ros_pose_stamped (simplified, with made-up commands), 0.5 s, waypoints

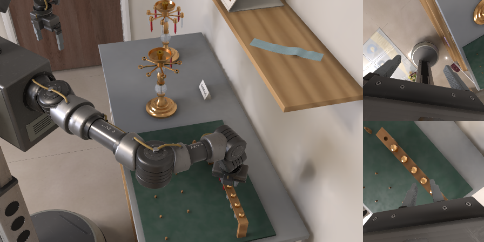R 340 -730 136, 32 11 -94, 32 -95 0, 33. L 367 120 365, 0 0 -100, 0 -100 0, 110. Base. Camera -570 -1138 1312, 61 41 -68, 57 -82 1
right_pose: {position: {x: 0.3397, y: -0.7299, z: 0.1356}, orientation: {x: -0.972, y: -0.159, z: -0.169, w: 0.030}}
right_gripper: {position: 0.0325}
left_pose: {position: {x: 0.3673, y: 0.1203, z: 0.3645}, orientation: {x: 1.000, y: 0.001, z: 0.000, w: 0.000}}
left_gripper: {position: 0.1100}
base: {forward: 0.0000, left: 0.0000, turn_left: 0.000}

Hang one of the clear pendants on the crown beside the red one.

right_pose: {position: {x: 0.3494, y: -0.7270, z: 0.1077}, orientation: {x: -0.972, y: -0.159, z: -0.170, w: 0.030}}
left_pose: {position: {x: 0.3677, y: 0.1201, z: 0.3644}, orientation: {x: 1.000, y: 0.001, z: 0.000, w: 0.000}}
